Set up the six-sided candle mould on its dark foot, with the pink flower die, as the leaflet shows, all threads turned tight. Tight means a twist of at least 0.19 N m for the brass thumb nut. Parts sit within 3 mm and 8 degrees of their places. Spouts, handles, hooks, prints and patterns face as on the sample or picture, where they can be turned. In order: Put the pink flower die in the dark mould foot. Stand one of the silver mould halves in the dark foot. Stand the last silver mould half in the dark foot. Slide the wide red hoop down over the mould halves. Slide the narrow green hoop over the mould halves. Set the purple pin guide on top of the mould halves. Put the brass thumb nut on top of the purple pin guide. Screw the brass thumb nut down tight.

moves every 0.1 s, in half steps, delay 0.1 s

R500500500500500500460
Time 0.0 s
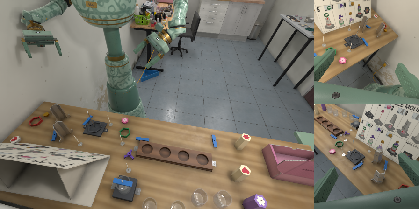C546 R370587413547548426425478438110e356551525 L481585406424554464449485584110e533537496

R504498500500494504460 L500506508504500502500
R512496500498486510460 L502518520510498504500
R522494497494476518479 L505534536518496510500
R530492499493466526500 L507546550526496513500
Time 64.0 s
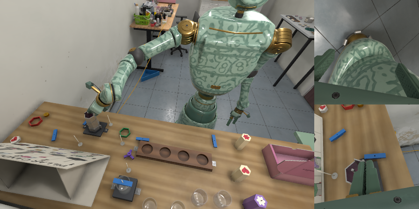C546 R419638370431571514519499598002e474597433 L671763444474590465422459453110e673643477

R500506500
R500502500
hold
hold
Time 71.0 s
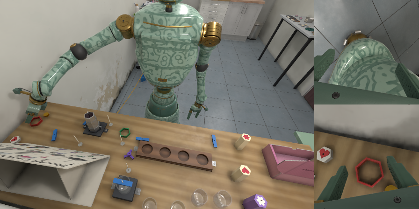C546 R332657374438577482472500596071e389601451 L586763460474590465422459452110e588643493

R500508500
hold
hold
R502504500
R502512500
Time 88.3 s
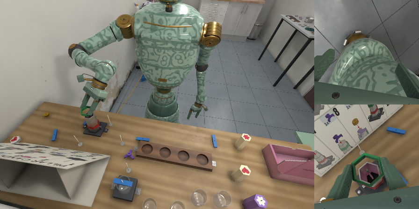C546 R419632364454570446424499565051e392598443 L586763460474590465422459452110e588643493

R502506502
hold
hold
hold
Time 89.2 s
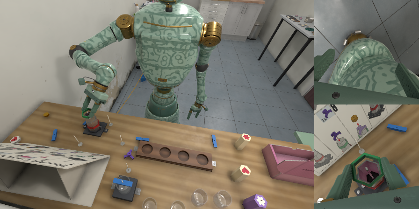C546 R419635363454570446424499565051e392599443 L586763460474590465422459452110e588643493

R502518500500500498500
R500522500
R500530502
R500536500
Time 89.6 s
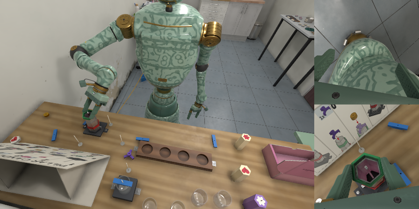C546 R419638363454570446424500565051e393601444 L586763460474590465422459453110e588643493

R500538500
R500536500
R500536500
R500530500
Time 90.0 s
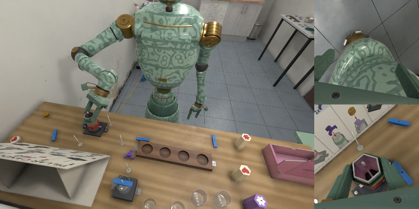C546 R419643363453570446424500565051e393603444 L586763460474590465422459452110e588643493

R500524500
hold
hold
R500512500
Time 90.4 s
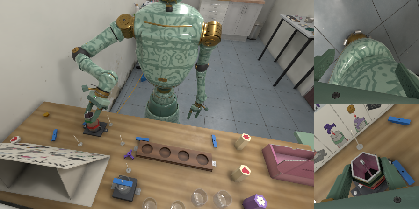C546 R419644363453570446424500565051e393603444 L586763460474590465422459453110e588643493

R500504502504498498514
R500500500
R498496500500500500500
hold
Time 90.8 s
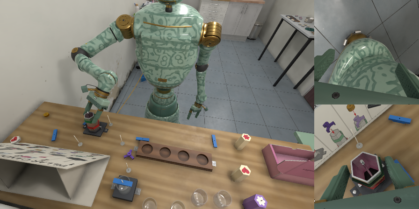C546 R419644363454571447424500565065e393603444 L586763460474590465422459452110e588643493

hold
hold
R500496500
R500492500
R500482500
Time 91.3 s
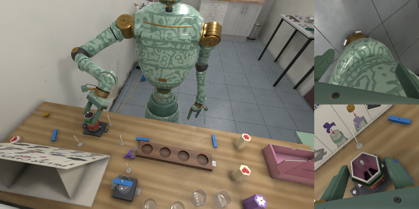C546 R419644363454571447424500565065e393603444 L586763460474590465422459452110e588643493

R500472500
R500456502
R502444500
R504436498
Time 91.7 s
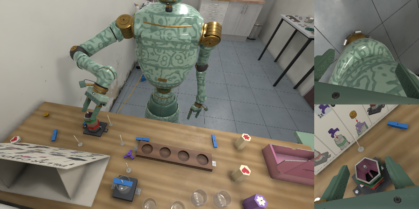C546 R419635363454571446424500565065e392599443 L586763460474590465422459452110e588643493

R510438494
R522450485
R535466475502500500500
R551490463502500498500
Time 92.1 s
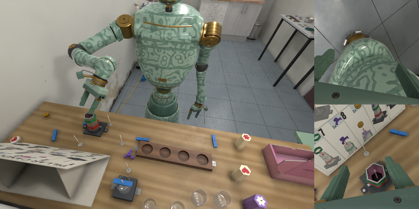C546 R422624361454571446424500565065e393596439 L586763460474590465422459452110e588643493

R563510452502500498467
R571526446502498498500
R575532446502498498500
R577538446502498498500
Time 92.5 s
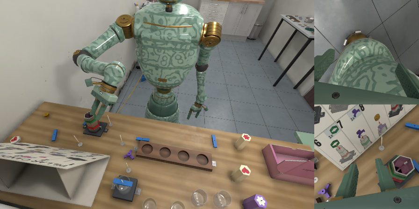C546 R436627351456573448423499564032e404598427 L586763460474590465422459452110e588643493

R575540446502498498500
R575544446502498496500
R575546446
R571546448502498498500
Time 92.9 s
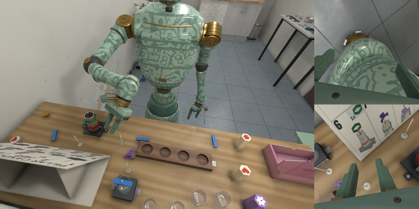C546 R454638338457575449423499564032e424602414 L586763460474590465422459452110e588643493

R571550450502496498500
R561552457
R549554465500498498500
R535548475
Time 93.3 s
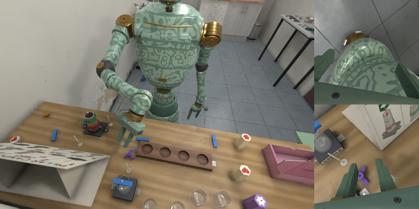C546 R468649328459576450422499563032e441604409 L586763460474590465422459452110e588643493

R522540483
R510528492
R504518498
hold
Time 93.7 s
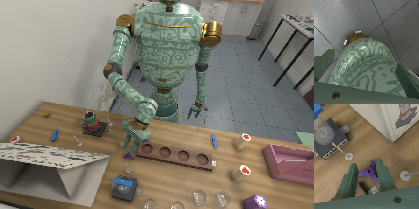C546 R471655326459576450422499563032e447605408 L586763460474590465422459452110e588643493

R500502502
hold
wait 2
R500500500
R500502500
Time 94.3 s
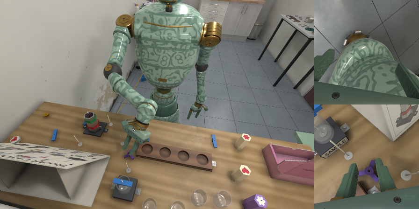C546 R471656326459576450422499563032e446606408 L586763460474590465422459452110e588643493

R500508500
R500516500
R500522500
R500526500500500498500
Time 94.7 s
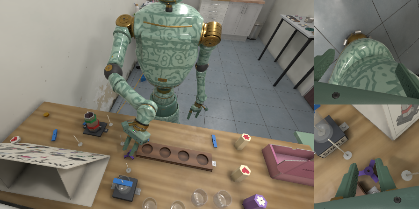C546 R471658326459576450422499563032e448607409 L586763460474590465422459452110e588643493

R500524500
R500520500
R500514500
hold
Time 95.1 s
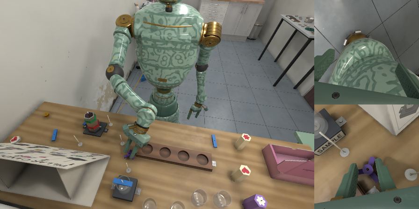C546 R471663326460577450422500563032e449608409 L586763460474590465422459452110e588643493

hold
R500500502500500500478
hold
hold
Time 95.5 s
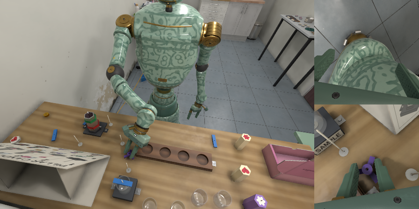C546 R471664326460577450422500563017e449608409 L586763460474590465422459452110e588643493

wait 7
R500498500
R500492500
R500478500
R498464500
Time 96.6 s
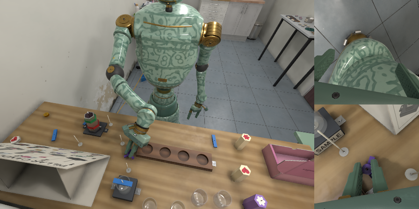C546 R471663326460577450422500563017e449608409 L586763460474590465422459452110e588643493

R496448502
R496436504e478474491
R486430510
R472434519
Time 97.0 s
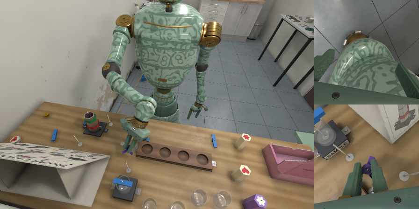C546 R470651326460577450422500562017e445604408 L586763460474590465422459452110e588643493

R459438531502502500500
R445444541
R433452548
R425456554
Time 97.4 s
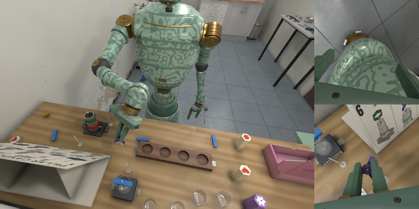C546 R460638333460577450422500563017e432602410 L586763460474590465422459452110e588643493

R421458558502504502500
R421462558
R421464558
R419466558502502500500
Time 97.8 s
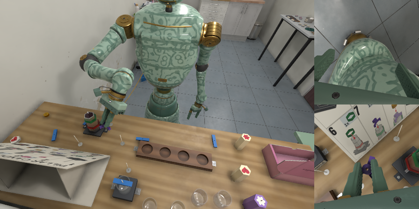C546 R442628347459577451423499564017e411599421 L586763460474590465422459452110e588643493

R419468558
R421472558502502500500
R431484552
R441496543502502500500
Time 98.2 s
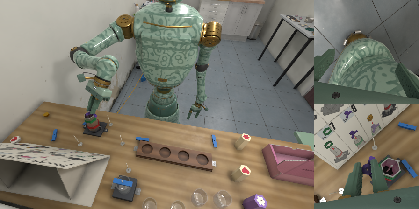C546 R425622359459577452423499564017e397595434 L586763460474590465422459452110e588643493

R459506529
R472512519
R486514510
R494512504
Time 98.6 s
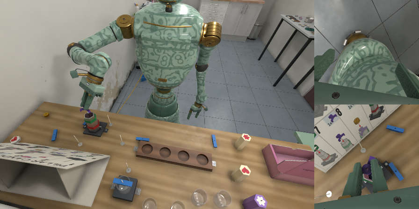C546 R419624363458577452424499565017e392595441 L586763460474590465422459452110e588643493

R498508502
hold
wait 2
R502502500
R502506500
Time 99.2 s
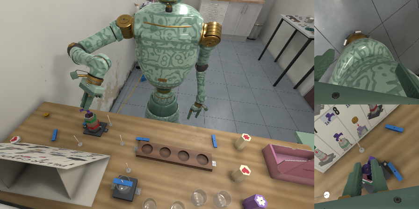C546 R419626364458578453424499565017e392595441 L586763460474590465422459452110e588643493

R502510498
R502512498
R502516500
R500518502
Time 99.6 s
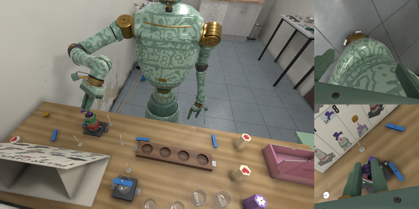C546 R419628363458578453424499565017e393597441 L586763460474590465422459452110e588643493

R500520502
R500524500
R500522500
R500520500
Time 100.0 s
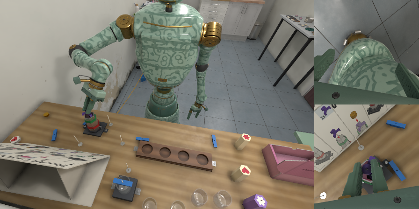C546 R419633363458578453424498565017e393599442 L586763460474590465422459452110e588643493

R500514500
R500508500
hold
hold
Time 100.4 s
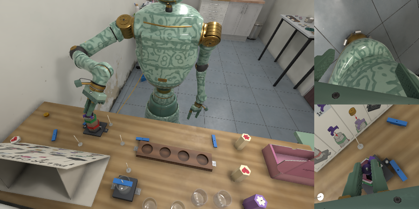C546 R419635363458577452424499565017e393600442 L586763460474590465422459452110e588643493

R500502502500502500513
R500500502
R502500500502500500500
hold
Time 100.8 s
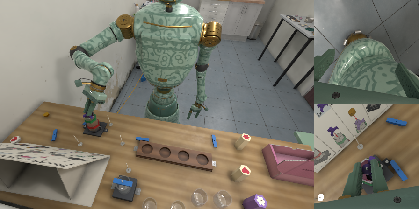C546 R419635363458577452424499565017e393600442 L586763460474590465422459452110e588643493

hold
hold
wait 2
R500496500
R500492500
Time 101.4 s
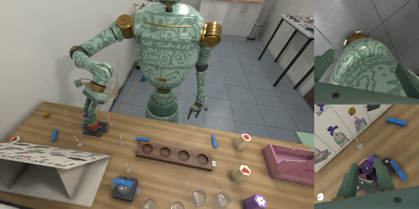C546 R419635363458578453424498565030e393600442 L586763460474590465422459452110e588643493

R498482502
R498472502
R494464502
R486460504500502500500
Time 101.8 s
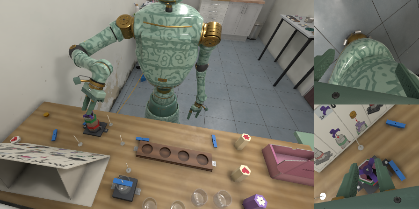C546 R419631364458578453424498565030e393598442 L586763460474590465422459452110e588643493

R468466509498504502500
R452480513498506502500
R432500520498510502500
R417516524498512502511
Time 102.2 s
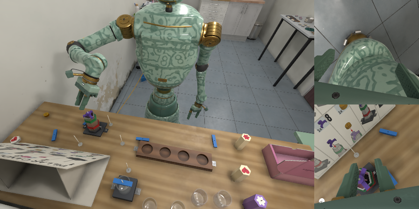C546 R409626366455576454427498569030e388594447 L586763460474590465422459452110e588643493

R407528526498514502500
R405532528498514502500
R407534528496512502500
R407534528496512502500
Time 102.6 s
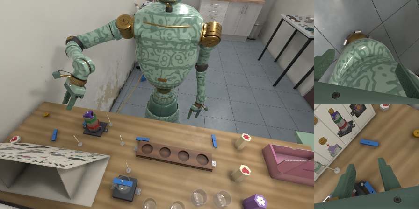C546 R391632371450575457434499575041e384593457 L586763460474590465422459452110e588643493

R405534528498514504500
R407536528498514504500
R407538528498514502500
R407538528498512502500
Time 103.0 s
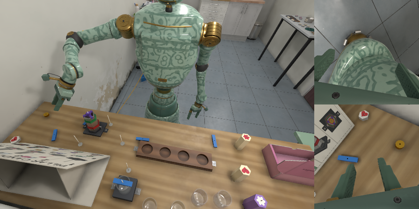C546 R370640377444574461442499581041e381591467 L586763460474590465422459452110e588643493

R407538528496512504500
R413538526496512504500
R423542524498512502500
R436544520500510502500
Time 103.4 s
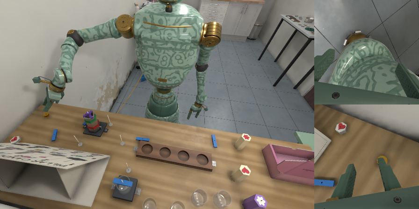C546 R349650383439572466450499587041e381590472 L586763460474590465422459452110e588643493

R454540513500506502500
R470536511498504502500
R486526506
R496516502500502500500
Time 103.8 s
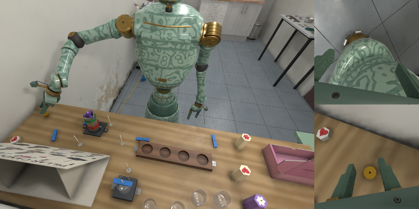C546 R341657386437571467453499588041e381592471 L586763460474590465422459452110e588643493

hold
hold
hold
hold
R502506500
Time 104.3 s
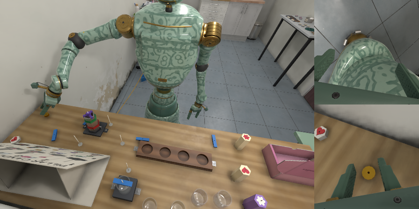C546 R341658386437571468454499589041e382593471 L586763460474590465422459452110e588643493

R502512498
R502520498
R500524498
R502526500
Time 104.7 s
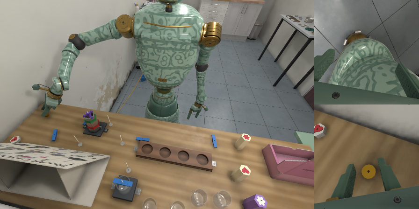C546 R341662385437571468454499589041e382595469 L586763460474590465422459452110e588643493

R502522500
R500514500
R500510500
hold
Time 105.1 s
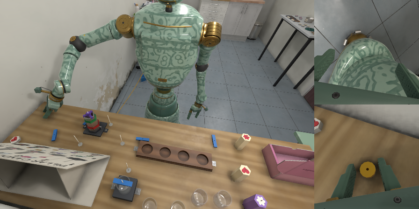C546 R341666385437571468454499589041e383597468 L586763460474590465422459452110e588643493

hold
R500498500500498500476
hold
hold
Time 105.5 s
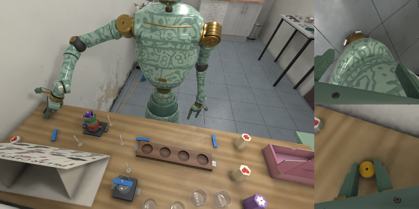C546 R341666385437571467453499588026e383597469 L586763460474590465422459452110e588643493

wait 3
R502496502
R502490502
R502478500
R506466498500498500500
R518456494500492500500
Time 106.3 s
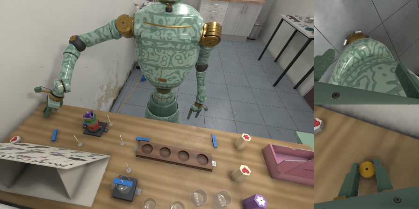C546 R342664385437571467453499588026e382596469 L586763460474590465422459452110e588643493

R532450489500486500500
R550450485500478500500
R565452478500472500500
R577454476500468500500
